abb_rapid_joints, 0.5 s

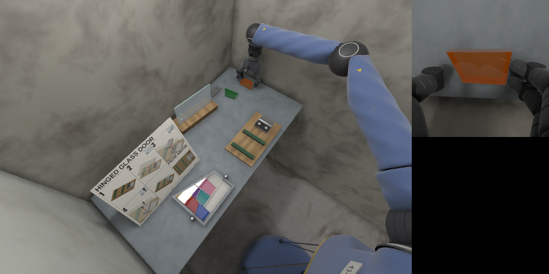R joints 103 48 -128 50 -72 25 93, 882 -734 27, 1 1 -100, 100 0 1, 86, tips 0 -55 177, 15 54 178, -15 54 178. Torso joints 656. Base. Camera 465 131 990, 34 -35 -88, -77 -64 -4
MoveAbsJ [102.8,47.7,-128.2,49.9,-72.2,25.0,93.5], vmax, fine, tool0;
g_MoveTo 85.9;
Set_thumb [0.0,-54.7,176.5];
Set_index [15.2,53.8,177.8];
Set_middle [-15.2,53.6,178.3];
Set_torso [655.8];
Set_base [0.0,0.0,0.0];

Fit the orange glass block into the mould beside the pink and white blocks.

g_MoveTo 69.5;
Set_thumb [0.0,-43.1,176.1];
Set_index [15.2,45.0,177.7];
Set_middle [-15.2,44.9,177.9];
Set_base [0.0,-0.1,0.0];
